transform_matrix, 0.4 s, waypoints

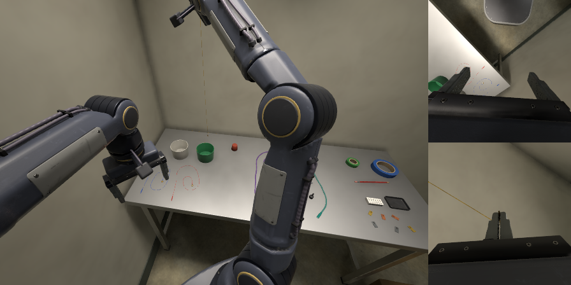R 642 -409 711, 92 -35 -17, 34 49 81, 3. L 373 -59 361, 0 0 -100, 0 100 0, 110. Camera 40 -50 769, 60 -43 -67, -58 -81 0
right matrix: 0.199 0.336 0.920 0.642 0.801 0.485 -0.351 -0.409 -0.565 0.807 -0.173 0.711; gripper: 0.003
left matrix: -1.000 0.000 -0.002 0.373 0.000 1.000 0.002 -0.059 0.002 0.002 -1.000 0.361; gripper: 0.110

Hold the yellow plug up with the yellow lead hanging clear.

right gripper: 0.000
left matrix: -1.000 0.000 -0.001 0.373 0.000 1.000 0.001 -0.059 0.001 0.001 -1.000 0.361
